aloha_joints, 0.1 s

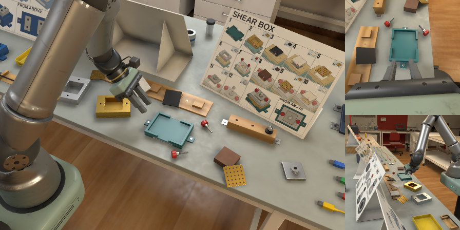R joints 35 34 45 132 -79 66 -29, 423 -116 80, 5 -65 -76, -99 -13 4, 31. Torso joints 529. Base. Camera -204 -481 802, 63 27 -73, 43 -90 5
[0.613, 0.590, 0.791, 2.298, -1.376, 1.151, -0.505, 0.28, 0.529, 0.000, 0.000, 0.000]

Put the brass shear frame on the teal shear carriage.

[0.538, 0.578, 0.822, 2.336, -1.399, 1.155, -0.501, 0.64, 0.529, 0.000, 0.000, 0.000]
